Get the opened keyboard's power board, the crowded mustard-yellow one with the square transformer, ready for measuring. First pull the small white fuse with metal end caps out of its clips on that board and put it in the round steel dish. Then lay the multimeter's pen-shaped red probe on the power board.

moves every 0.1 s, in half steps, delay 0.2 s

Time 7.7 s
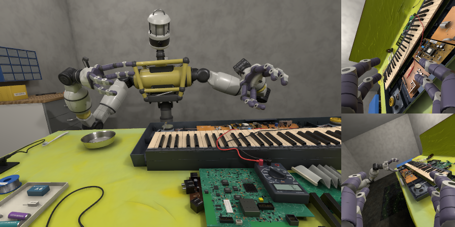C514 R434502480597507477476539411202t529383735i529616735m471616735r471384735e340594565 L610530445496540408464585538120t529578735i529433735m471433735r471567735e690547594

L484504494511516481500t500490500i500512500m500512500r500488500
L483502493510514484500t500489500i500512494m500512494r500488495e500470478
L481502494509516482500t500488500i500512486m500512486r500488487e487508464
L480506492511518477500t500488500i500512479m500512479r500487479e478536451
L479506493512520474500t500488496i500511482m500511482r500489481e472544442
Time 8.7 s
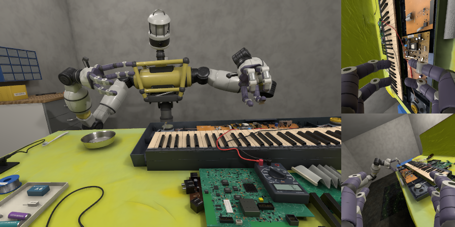C514 R434502480597507477476539411202t529383735i529616735m471616735r471384735e340594564 L600534441492560420520579558047t529542723i529469711m471469711r471531711e685543574

L477514493515532466500t500494498
L478514495515532466500t500493499e476478450
L479512497516534468500t500494500e476474451
L482514495516534468500t500495500
L484518494516536468500t500499500i500502499m500502499r500498499
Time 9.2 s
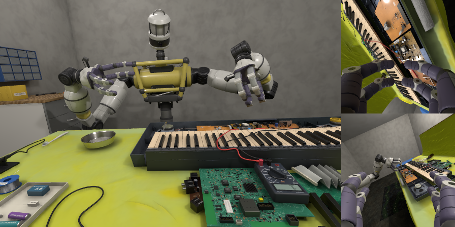C514 R434502480597507477477539411202t529383735i529616735m471616735r471384735e340594565 L593538440492574433562556555025t529528711i529477711m471477711r471523711e677540558

L482518495515536471500t500498498i500506497m500506497r500494497
L485520496513538472500t500498500i500500499m500500499r500500499
L487524495513540472500i500498501m500498501r500502501
L491524495514538473500
L491524495513536476500r500501501
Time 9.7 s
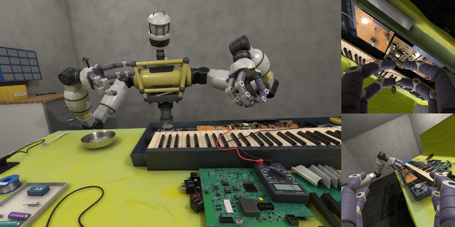C514 R434502480597507477476539411202t529383735i529616735m471616735r471384735e340594564 L588544440495585448592524530017t529523710i529480709m471480709r471520709e669536545

L493526495510532480500
L496526495507528483500
L496524497505524487500
L499522498504518489500
L501520497503514492500
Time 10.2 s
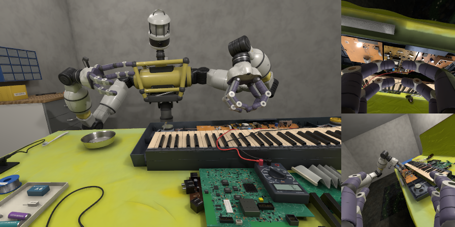C514 R434502480597507477476539411202t529383735i529616735m471616735r471384735e340594564 L587551439497591458600503500019t529522711i529478711m471478711r471522711e666535540

L501518497504510494500
L500514500503506496500
L500508500501504497500
hold
L500500500
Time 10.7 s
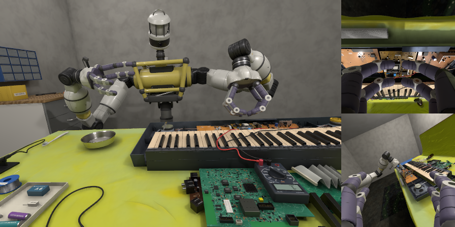C514 R434502480597507477476539411202t529383735i529616735m471616735r471384735e340594564 L587555439499592461599497489019t529522711i529478711m471478711r471522711e665536539

hold
hold
L500504500
L498508501
L498516501
L498520501
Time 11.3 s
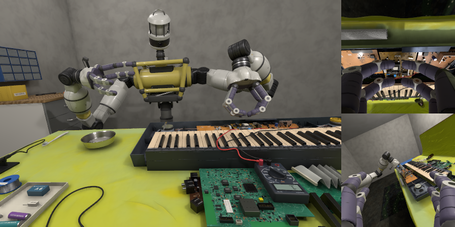C514 R434502480597507477476539411202t529383735i529616735m471616735r471384735e340594565 L587556439499592461599496489019t529522711i529478711m471478711r471522711e665536539

L499524503
L499524503
L500522500
L500520500
L500514500
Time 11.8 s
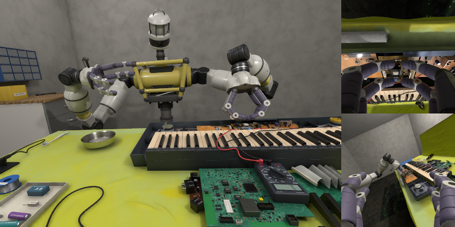C514 R434502480597507477476539411202t529383735i529616735m471616735r471384735e340594564 L586562439499592461599496489019t529522711i529478711m471478711r471522711e666538541

L500510500
L500508500
hold
L500504500
Lt500497500i500502500m500502500r500498500
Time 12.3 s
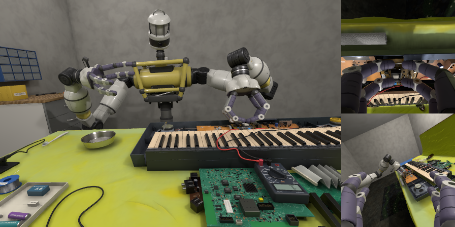C514 R434502480597507477476539411202t529383735i529616735m471616735r471384735e340594565 L586565439499592461599496489018t529522710i529478710m471478711r471522711e667539542

Lt500495500i500504500m500505500r500495500
Lt500495500i500504501
Lt500501500i500504501m500505500r500495500
Li500499501m500505500r500495500
Li500499500m500505500r500495500
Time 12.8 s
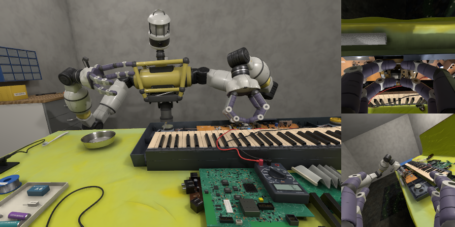C514 R434502480597507477476539411202t529383735i529616735m471616735r471384735e340594565 L586565439499592461599496489012t529519711i529481710m471482711r471518711e667539542

Lm500505500r500495500
Lm500505500r500495500
Lt500494497i500508496m500508495r500492495
Lt500485492i500522488m500520486r500480486
Lt500477486i500533479m500530477r500470477
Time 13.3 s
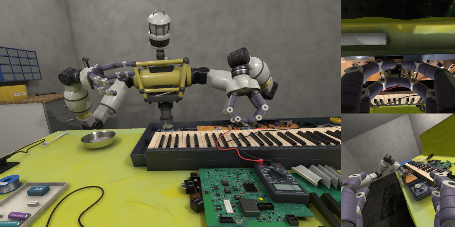C514 R434502480597507477476539411202t529383735i529616735m471616735r471384735e340594565 L586565439499592461599497489012t529520710i529482710m471490709r471510709e667539542

Lt500476485i500534477m500531478r500469478
Lt500476485i500535477
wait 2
L499506498506500499500t500476484i500536476
L498508496515500499500
L497510495519500498500e476480469
L500512496519498498500e482466471
